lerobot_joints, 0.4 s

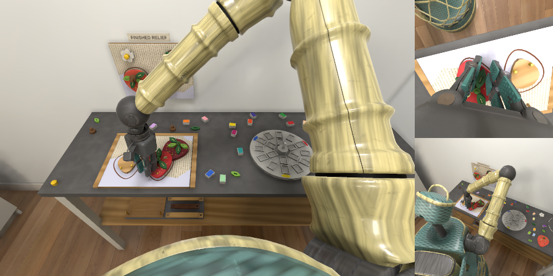R joints 126 19 47 121 116 47 129, 569 19 56, -6 8 -100, 78 62 0, 20. Torso joints 560. Base. Head -22 46. Camera 125 -31 610, 64 -26 -72, -37 -93 0
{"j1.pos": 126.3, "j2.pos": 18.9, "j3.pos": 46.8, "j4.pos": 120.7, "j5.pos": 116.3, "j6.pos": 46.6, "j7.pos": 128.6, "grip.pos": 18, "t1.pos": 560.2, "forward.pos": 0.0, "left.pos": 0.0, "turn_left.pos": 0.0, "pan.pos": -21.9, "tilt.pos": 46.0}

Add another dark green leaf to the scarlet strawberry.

{"j1.pos": 126.0, "j2.pos": 18.7, "j3.pos": 46.5, "j4.pos": 120.7, "j5.pos": 115.9, "j6.pos": 46.3, "j7.pos": 128.8, "grip.pos": 13, "t1.pos": 560.2, "forward.pos": 0.0, "left.pos": 0.0, "turn_left.pos": 0.0, "pan.pos": -21.9, "tilt.pos": 46.0}
